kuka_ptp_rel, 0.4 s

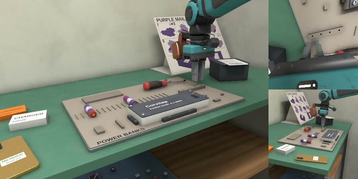R joints 16 -8 115 0 73 -13, 540 -140 896, 0 -1 -100, 5 100 -1, 17. Camera 25 431 1106, 82 -47 -32, -51 -86 -5

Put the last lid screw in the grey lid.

PTP_REL {A1 0.28, A2 0.11, A3 0.93, A4 0.47, A5 -1.20, A6 -0.47}
